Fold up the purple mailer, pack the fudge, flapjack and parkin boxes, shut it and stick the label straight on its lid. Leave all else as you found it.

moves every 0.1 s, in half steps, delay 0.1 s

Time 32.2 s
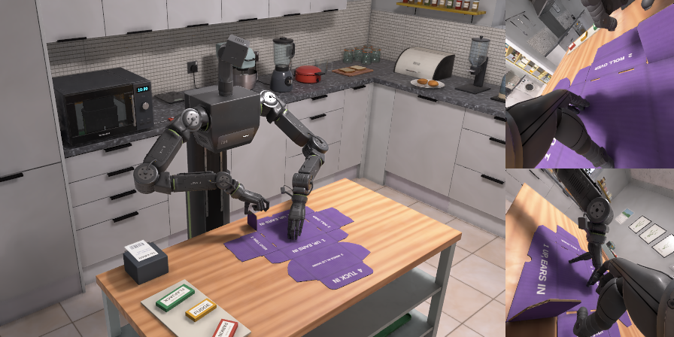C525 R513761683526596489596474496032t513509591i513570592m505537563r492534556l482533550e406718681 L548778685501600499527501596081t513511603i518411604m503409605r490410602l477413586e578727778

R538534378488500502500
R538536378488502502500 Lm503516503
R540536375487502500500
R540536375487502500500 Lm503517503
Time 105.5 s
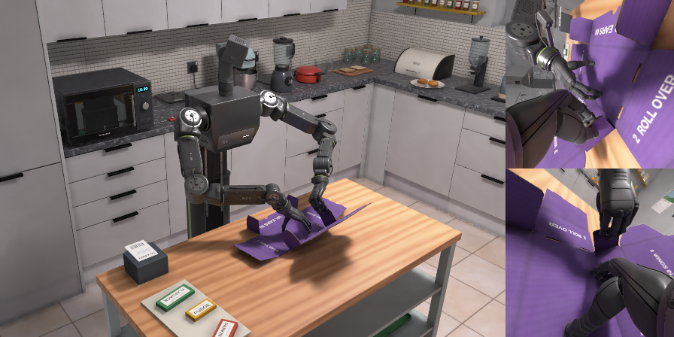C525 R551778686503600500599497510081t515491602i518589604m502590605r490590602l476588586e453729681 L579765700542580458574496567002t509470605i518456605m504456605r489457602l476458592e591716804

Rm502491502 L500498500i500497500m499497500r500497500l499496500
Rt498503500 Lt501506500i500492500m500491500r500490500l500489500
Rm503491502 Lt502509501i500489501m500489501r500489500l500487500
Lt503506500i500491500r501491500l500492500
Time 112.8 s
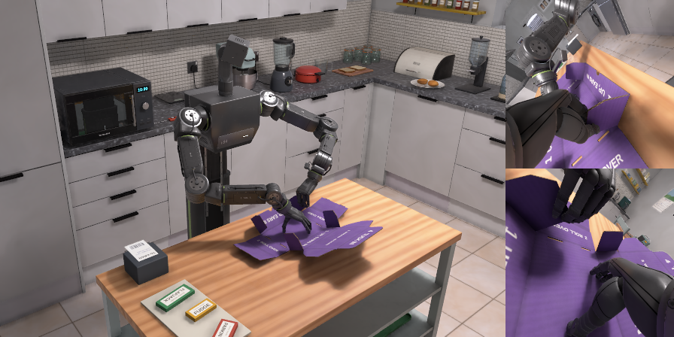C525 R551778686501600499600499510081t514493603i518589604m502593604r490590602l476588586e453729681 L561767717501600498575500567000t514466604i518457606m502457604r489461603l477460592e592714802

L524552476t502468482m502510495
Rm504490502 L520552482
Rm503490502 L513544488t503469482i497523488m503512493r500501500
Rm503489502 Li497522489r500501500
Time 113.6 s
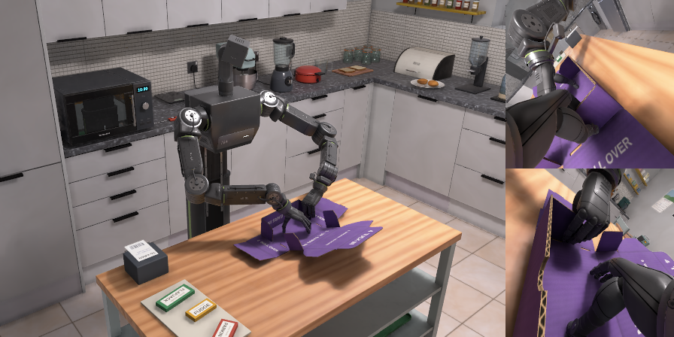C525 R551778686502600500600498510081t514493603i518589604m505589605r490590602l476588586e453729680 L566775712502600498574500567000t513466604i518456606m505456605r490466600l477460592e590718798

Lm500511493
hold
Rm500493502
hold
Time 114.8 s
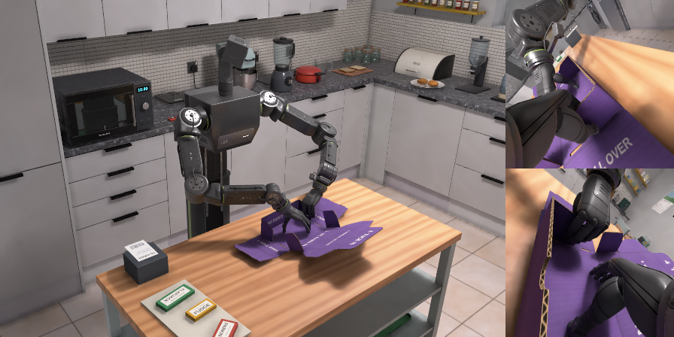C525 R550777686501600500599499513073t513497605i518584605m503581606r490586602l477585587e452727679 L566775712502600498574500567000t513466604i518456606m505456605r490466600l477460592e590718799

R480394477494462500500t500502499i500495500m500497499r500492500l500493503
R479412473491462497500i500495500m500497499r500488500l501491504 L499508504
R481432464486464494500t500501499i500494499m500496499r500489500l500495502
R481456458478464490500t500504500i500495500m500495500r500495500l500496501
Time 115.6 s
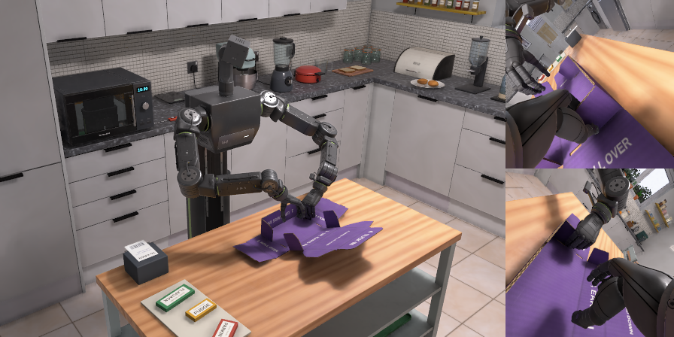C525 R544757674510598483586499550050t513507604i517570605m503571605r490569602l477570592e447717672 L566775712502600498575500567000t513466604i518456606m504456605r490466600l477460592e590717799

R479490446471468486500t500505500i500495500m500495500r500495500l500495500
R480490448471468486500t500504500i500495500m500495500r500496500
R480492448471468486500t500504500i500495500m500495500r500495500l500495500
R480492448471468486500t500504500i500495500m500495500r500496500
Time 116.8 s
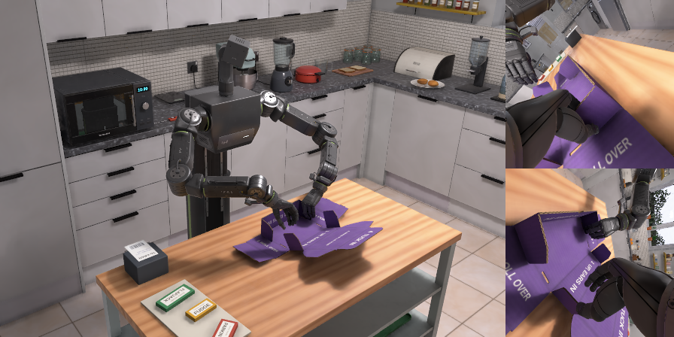C525 R539753656534586462565508576028t513519604i517559605m503559605r490560602l477562592e439715670 L566775712502600498574500567000t513466604i518457606m504456605r490467600l477460592e590717799

R510530493t501512498i500494499m500496499
R516548485501500502500t500503500i500497500m500497500r500497500l500497500
R520558482501502502500t500508498i500496499m500497499
R516550485t499496501i500501501m500500501
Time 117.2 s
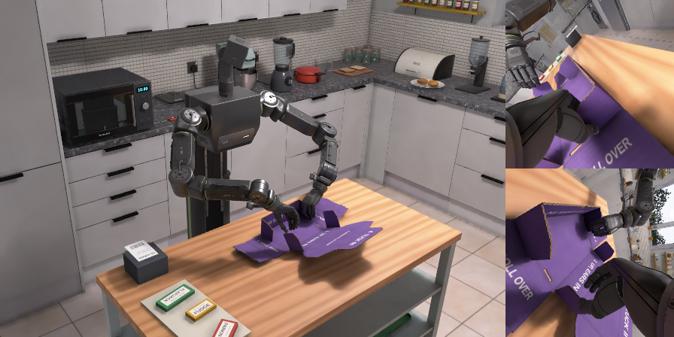C525 R541758655534586462565508576018t513525603i517556605m503556605r490557602l477559592e441716671 L566775712502600498574500567000t513466604i518457606m505456605r490467600l477460592e590718799

R510532491
R503514497500500500500
Lm500513491r500499500
Rt500504501i500495500m500494500r500495500l500495500
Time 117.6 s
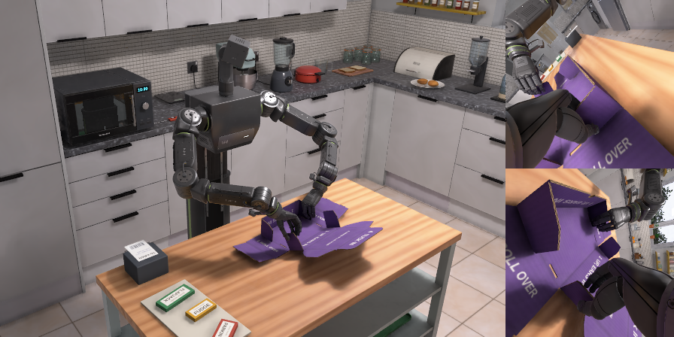C525 R543764653533586462565508575022t512522604i517557605m503557606r490557602l477559592e444718673 L566775712502600498574500567000t513466604i518457606m504456604r490467600l477460592e590717799

Rt500504500i500494500
Rt500505500i500494500m500494500r500495500l500495500
Rt500506500i500494500m500494500r500495500l500495500
Ri500494500m500494500r500495500l500495500
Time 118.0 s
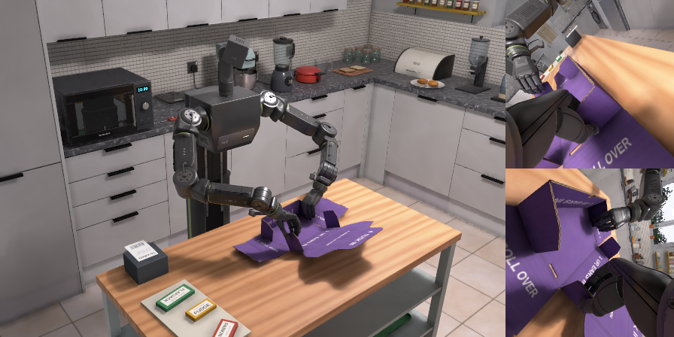C525 R543764653533586462565508575011t512527605i517550606m503550606r490551602l477553592e444718673 L566775712502600498575500567000t513466604i518457606m503457604r490466600l477460592e590717799

Rt500505500i500494500m500494500r500495500l500495500
Rt500506499i500494499m500495499r500495500l500495500
Rt500506499r500495500l500495500
Rt501508497i500495498m500497498r500492500l500492500
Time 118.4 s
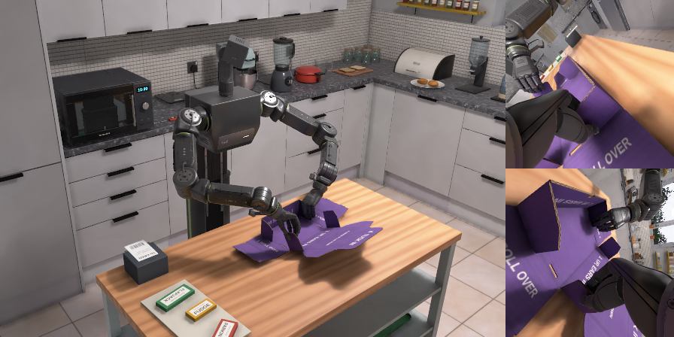C525 R543764653533586462565508575000t512531605i518545606m503544606r490544602l476546592e444718673 L566775712502600498575500567000t513466604i518457606m503457604r490466600l477460592e590718799

Rt503521491i499488495m500494497
Rt505532482i498482491m501491495
Rt505534480i498480490m501490495r501493496
hold
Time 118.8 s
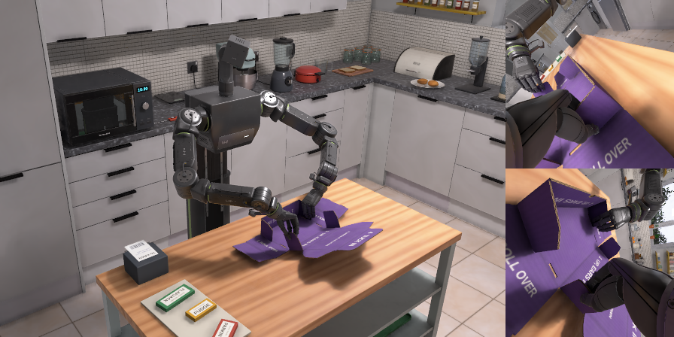C525 R543764653533586462565508576000t513533604i518544605m504543605r489541604l476540592e444718673 L566775712502600498575500567000t513466604i518457606m503457604r490466600l477460592e590718799

Rr502493496
Rt504534480
hold
R499496498
R501496498
hold
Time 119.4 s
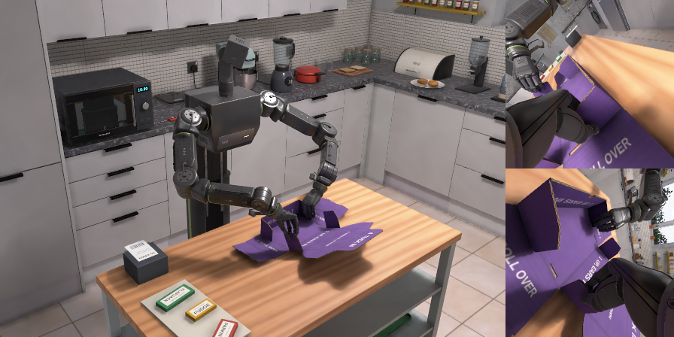C525 R543764653533586462565508576000t513533604i518543605m501542605r489540603l476539592e444718673 L566775712502600498575500567000t513466604i518457606m503457604r490466600l477460592e590718799

hold
hold
R493502506491502492500e483498499
R489504512485502486500
R482506518478502482500
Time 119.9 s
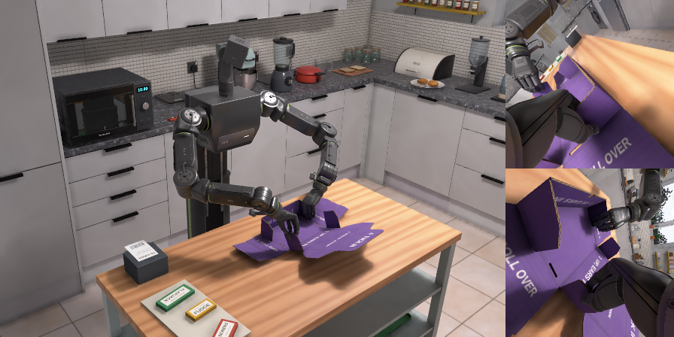C525 R543764653534586462565508576000t513533604i518543605m501542605r489540603l476539592e444718672 L566775712502600498575500567000t513466604i518457606m503457604r490466600l477460592e590717799

R480506518477502480500
R482508518477502478500
R482510518477502478500 Lt504470484m502514491
R485512519477502478500
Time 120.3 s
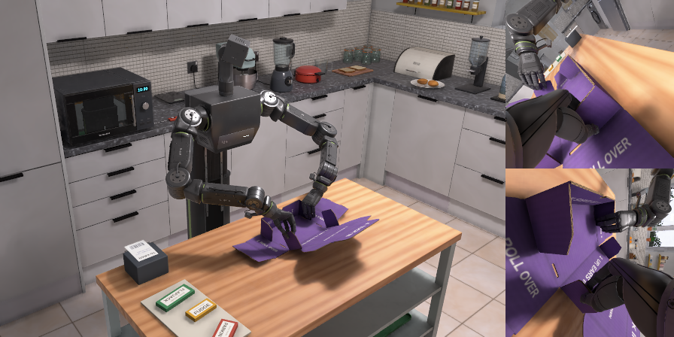C525 R540764655542576451567510574000t513533604i518543605m501542605r489540603l476539592e436720673 L566775712502600498574500567000t513466604i518457606m503457604r490466600l477460592e590717799

R483514520477502480500t503534480m503490494r502493496
R478520525475504480500
R474526531478504484500
R471530534484504488500
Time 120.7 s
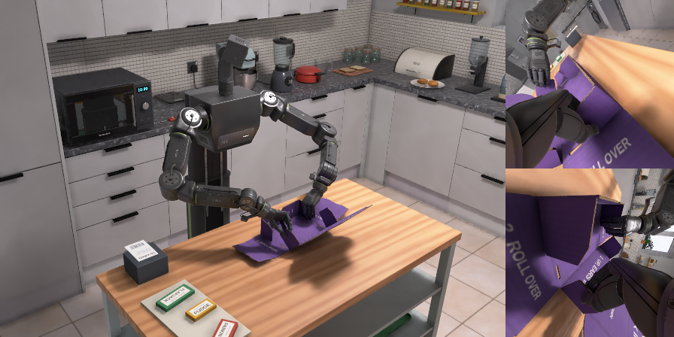C525 R538765658551562440569512571000t512533604i517543605m502542605r489540602l476539592e427725677 L566775712502600498574500567000t512466604i518457606m503457604r490466600l477460592e590717799

R472534531490504495500
R475538528496506499500m502492495r501495497
R478538525499506502500
R484532517
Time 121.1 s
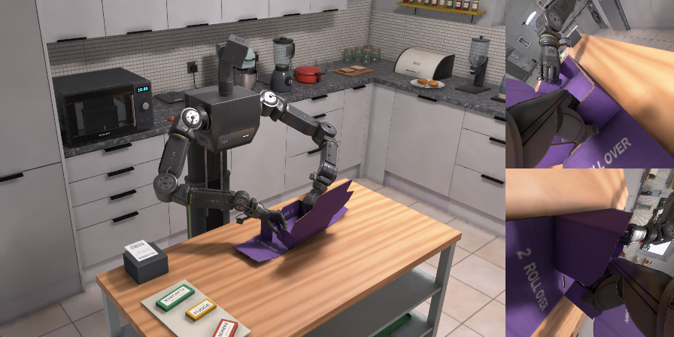C525 R534769663552555435571514569000t511532604i517543605m502541604r489539601l476539592e422730682 L566775712502600498574500567000t512466604i518457606m503457604r490466600l477460592e590717799

hold
Rt506534480m502492497r501497499
R496510501
Li498520490m501514490r500499501
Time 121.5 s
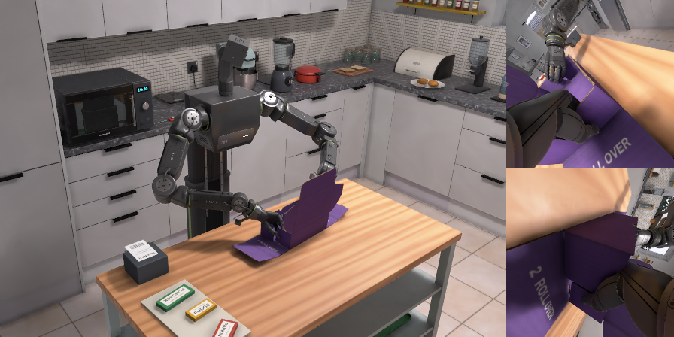C525 R533771665552555434572514568000t511532604i517543605m502541604r489540601l476539592e422731683 L566775712502600498574500567000t512466604i518457606m503457604r490466600l477460592e590717799

hold
hold
R496512501
R496514501
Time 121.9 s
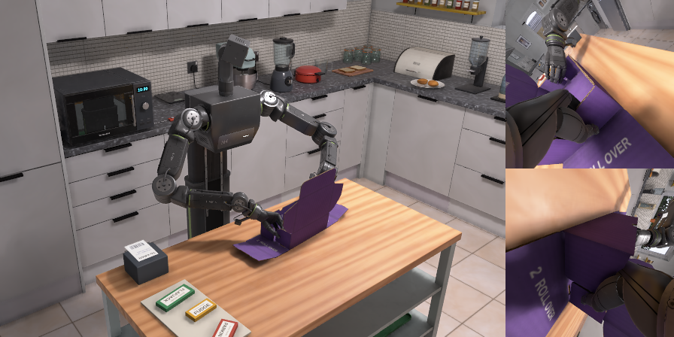C525 R533771665552555434572514568000t511532604i517543605m502541604r489540601l476539592e422731683 L566775712502600498574500567000t513466604i518457606m504457604r490465600l477460592e590717799

Lr500501500
Lt504471485i498519491m500513492
R496514499 Lt502485494i499510496m500507495
Lt500501500i501500500m499500500r500499500
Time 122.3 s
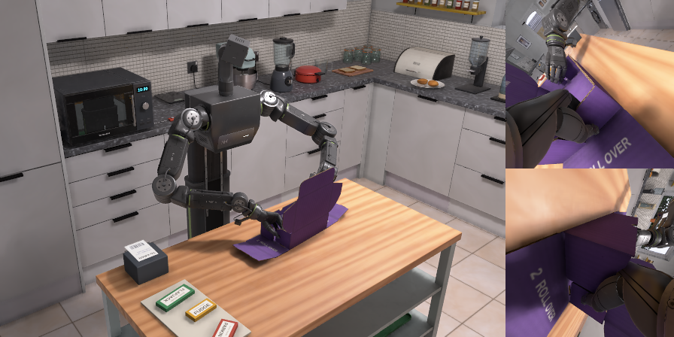C525 R533771665551555434572514568000t511532604i517543605m502541604r489540601l476539592e422731683 L566775712502600498574500567000t513467604i518456606m504457604r490466600l477460592e590717799

R496512499 Li500499500m500499500r500498500l500499500
Rt507535479i498480489 Lt500501500i499498500m500498500r500497500l500498500
Lt500501500i499498500m500498500r500496501l500497500
R496512499 Lt500503500i500497500m500497500r499495501l500496500
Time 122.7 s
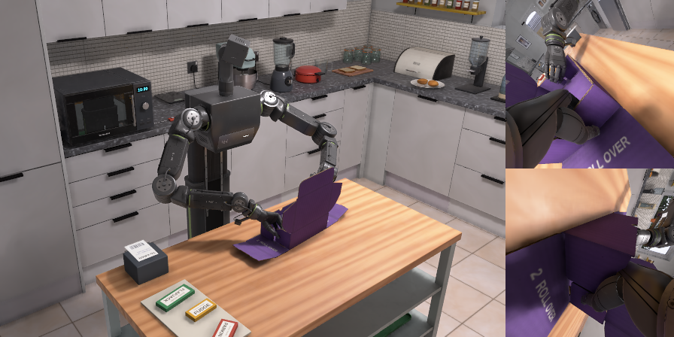C525 R533771665551555434572514568000t511532604i518543605m502541604r489540601l476539592e422731683 L566776712503600498574500567002t513469604i518454606m504455604r491465600l477459592e590718799

L498502501500500500500t500509500i500487500m500491501r498481503l499487501
Lt500510500i500488499m500489500r499477502l500485500
Lt500507500i500492499m500491500r500481500l500491500
Li500498499m500496500r501492500l500493499
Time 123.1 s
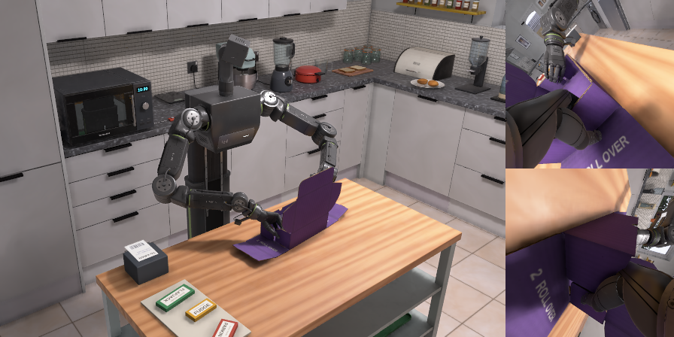C525 R532771665551555434572514568000t511532604i518543605m502541604r489540601l476539592e422731683 L566776712503600498574500567021t512477604i518443606m504445605r489445602l477445593e590718799

Lr500499500
Lr500502500
L501472498t500502500i500499500m500498500r500499500l500497500
L505428494500498500500t500501500m500499500r500500501l500499500
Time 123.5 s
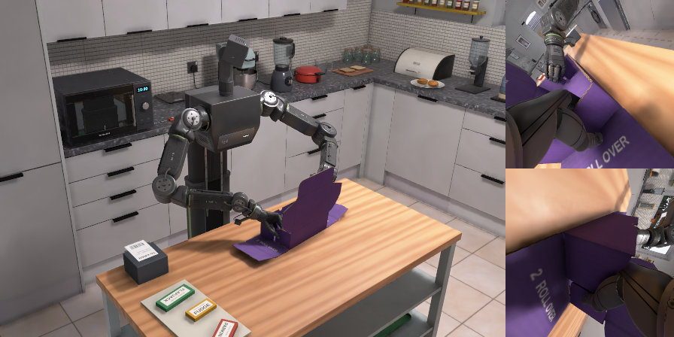C525 R532771665551555434572514568000t511532604i518543605m502541604r489540601l476539592e422731683 L566776712503600498574500567024t512479604i518442605m504442605r489442602l476440592e590718799

L513396496499494502500t500502500i500498500m500498500r500498500l500498500
L523392501497490505500t500501500i500499500r500499500
L536414514493482511500t500502500i500498500m500498500
L549446529488476514500r500499500
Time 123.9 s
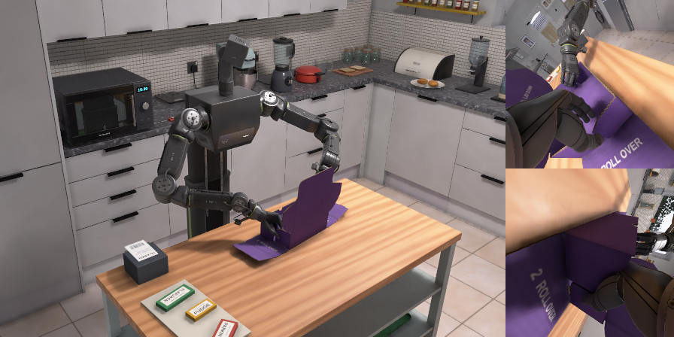C525 R532771665551555434572514568000t511532604i518543605m502541604r489540601l476539592e422731683 L568761712501600496572502569028t512481604i518440605m504440605r489440602l476438592e592713800

L561474542482470518500
L568494553479464519500
Rt508535478i498479488r501498499 L569504556477462520500
L567512555474462518500
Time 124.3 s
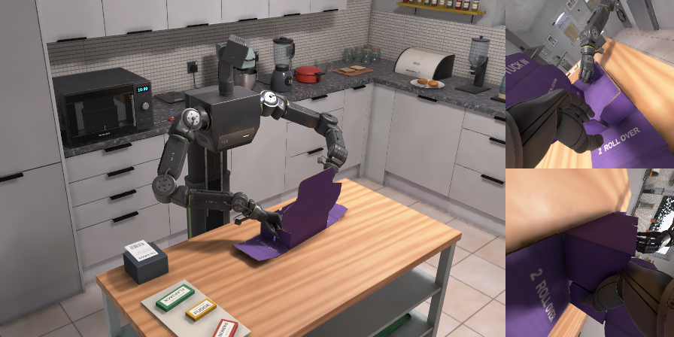C525 R532771665551555434572514568000t511532604i518543605m502541604r489540601l476539592e422731683 L578757718493599486558515580030t512482604i518439605m504439605r489439602l476438592e593710812

L564514552470466517500e485488588
L559518551467468516500
L554520548465468515500
L552520547463468515500
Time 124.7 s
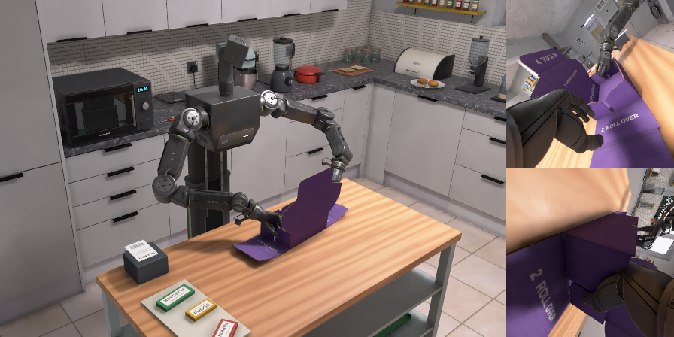C525 R533771665551556434572514568000t512533604i517543605m502541604r490540601l476539592e422731683 L588759726487594468540535585030t512482604i518439605m504439605r489439602l476438592e591708827

L549522544462470513500
L548522542460470512500e447560554
L548524542460470512500e432584546
L546524542460470512500e415602538
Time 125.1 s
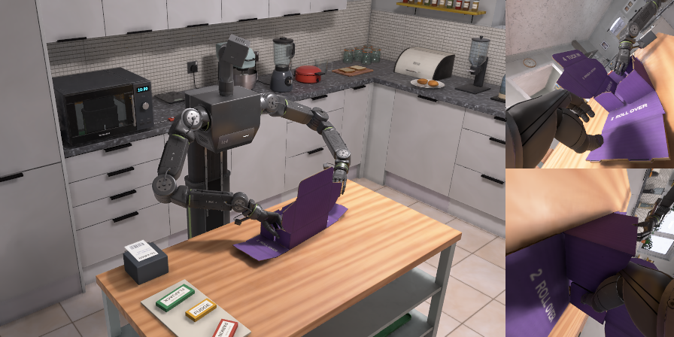C525 R533771665551556434572514568000t512533604i517543605m502541604r490540601l476539592e422731683 L596762732487583446523555580030t512482604i518439605m504439605r489439602l476438592e585712838

L537520539467476510500e424588525
L523514527479484506500
Rr500499500
hold
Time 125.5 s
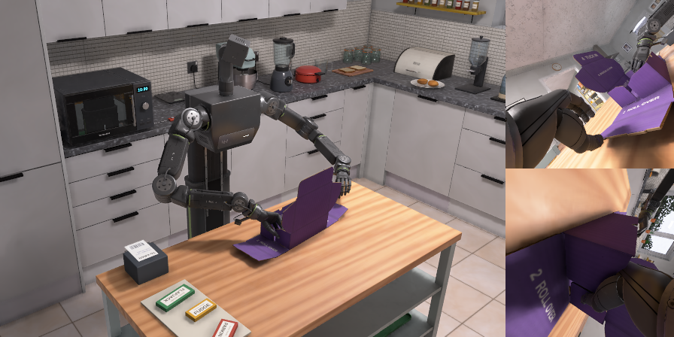C525 R533771665551556434572514568000t512533604i517543605m502541604r490540601l476539592e422731683 L602764738491572431509569571030t512482604i518439605m504439605r489439602l476438592e573727843

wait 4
L496498499
hold
hold
L498502499
L494518495498500499500
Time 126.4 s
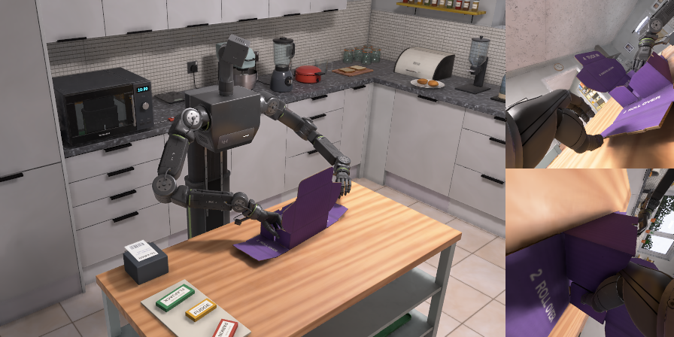C525 R533771665551556434572514568000t512533604i517543605m502541604r490541602l476539592e422731683 L602764738491572431509570571030t512482604i518439605m504439605r489439602l476438592e573727843

L489538491494500500500e471548480
L486554488492500500500e457566467
L483558484492502500500e452570460
L472542475494508500500
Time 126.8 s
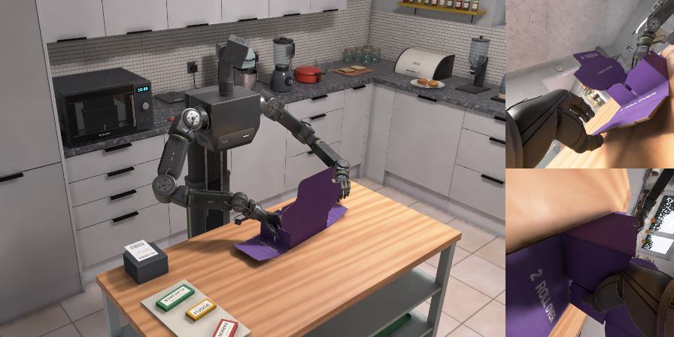C525 R533771665551556434572514568000t512533604i517543605m502541604r490541602l476539592e422731683 L601770736491569429509572569030t512482604i518439605m504439605r489439602l476438592e567736838

L460518464494518502500
L454480458498526501500
L454448458500530500500t500502500i500498500m500498500r500498500l501497500
L456422459500530500500
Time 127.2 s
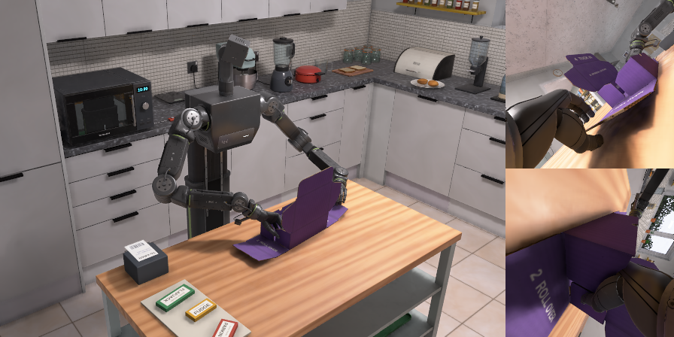C525 R533771665551556434572514568000t512533604i517543605m502541604r490541602l476539592e422731683 L596773732485567428514574566030t512482604i518439605m504439605r489439602l476438592e566740834

L457408461500528500500t500503500i500497500m500497500r500497500l500497500e545464489
L453404456498526501500t501504500r500497500l500497500e545466482
L450406450498526501500t501504500i500498500m500497500r500497500l500497500
Rt507535478i499477487 L441416445498524501500t501504500i500497500m500497500r500497500l500497500
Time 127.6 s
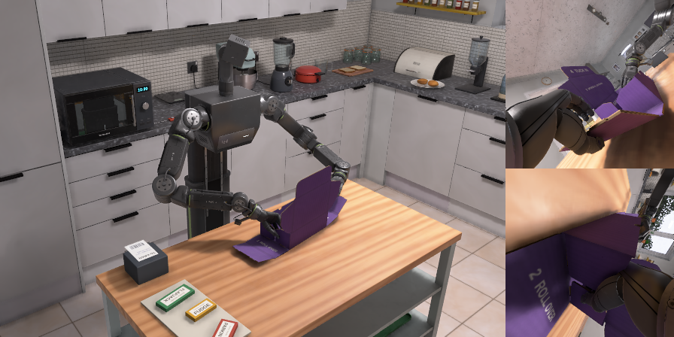C525 R532771665551556434572514568000t512533604i517543606m502541604r490540602l476539592e422731683 L588758724473567431525574562039t512488604i518436605m504436605r489435602l477434592e574733831

L436426440500524500500i500497500m500497500r500497500l500497500
L430438433500520500500t502502500i500496500m500496500r500496500l500496500
L424448427500516500500t502502500i500496500
L420462422498512501500t503503500i500496500m500496500r500496500l500497500e513504438
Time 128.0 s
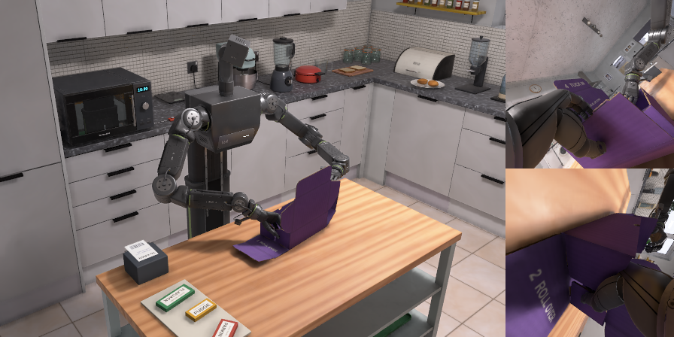C525 R533771665551556435572514568000t512533604i517543605m502541604r490540602l476539592e422731683 L578747715464567435533574559049t512493604i518432605m503431605r489431602l477429592e579732823

L424472429498506501500i500497500l500497500
L465486475500500500500t502501500i500498500m500497500r500497500
L511496530504494499500t502501500i500498500r500498500l500499500
L549502573506490498500
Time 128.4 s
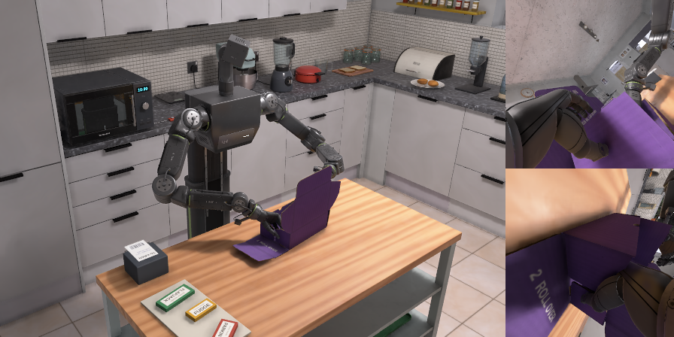C525 R532771665551556435572514568000t512533604i517543605m502541604r490540602l476539592e422731683 L568743706462567437535574558055t513496604i518428605m503428605r489427602l477425592e580732819

L563506592505490496500i500498500m500498500r500498500l500499500
L567508597505490496500r500499500e500464582
L569510596505490496500r500499500l500499499e497460580
L568516594508488498500t499499500
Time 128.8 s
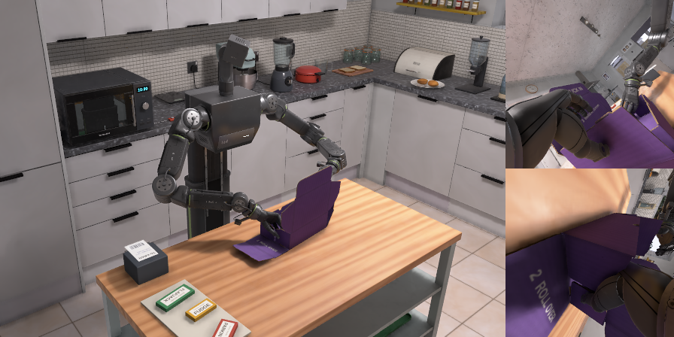C525 R532771665551556435572514568000t512533604i517543605m502541604r490540602l476539592e422731683 L578744720467570437533572562058t514497604i518426605m503426605r489426602l477425592e580726832

L569524590508486498500
L568538586507484496500
L565546577507482496500t499500500
L546536555
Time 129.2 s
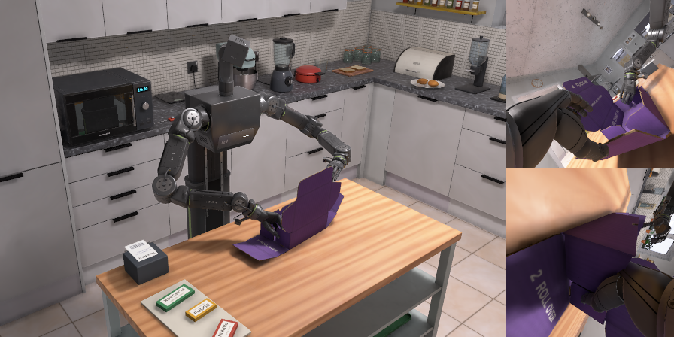C525 R533771665551556435572514568000t512533604i517543605m502541604r490541602l476539592e422731683 L590748734473573437529569567058t513496604i518426605m503426605r489425602l477427592e577722842

L526522530504492499500
hold
hold
hold
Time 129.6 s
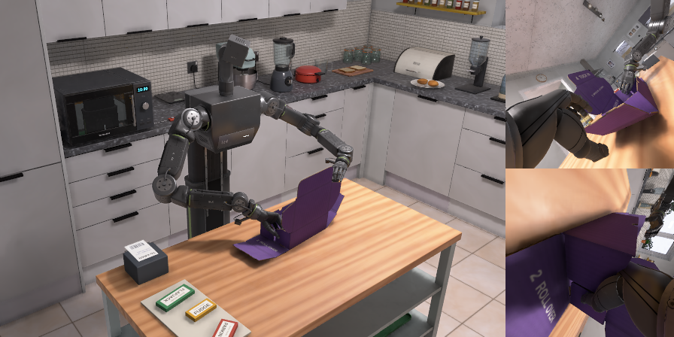C525 R533771665551556434572514568000t512533604i517543605m502541604r490541602l476539592e422731683 L595752740476574437526567569058t513496604i518426605m503426605r489425602l477427592e576722844

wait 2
L497522497t500496500i500503500m500503500r500503500l500500499
L496542495t500493500i500506500m500505500r500505500l500502500
L493556492500504500500m500505500r500505500l500502499
L487554485500508500500t500495500i500504500m500505500r500505500l499500499
